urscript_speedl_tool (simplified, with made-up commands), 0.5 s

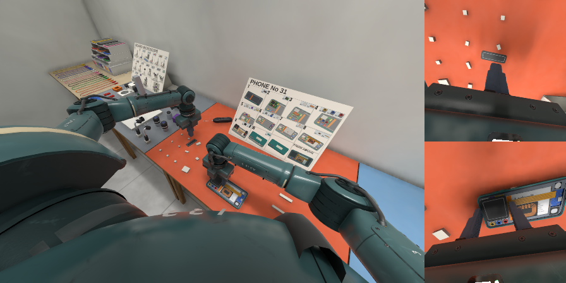R 21 537 289, 1 100 0, 79 -1 -61, 53. L -107 495 515, 0 100 0, 71 0 71, 0. Base. Head 28 47. Camera 559, 0 73 68, 100 0 0

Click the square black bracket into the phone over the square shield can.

right: speedl(in_tool([0.000, 0.000, -0.010, 0.00, 0.00, 0.00]), a=5)
right: rq_move(132)
left: speedl(in_tool([0.000, 0.000, 0.000, 0.00, 0.00, 0.00]), a=5)
left: rq_move(255)
set_base([0.000, 0.000, 0.000])
set_head([0.00, 0.00])
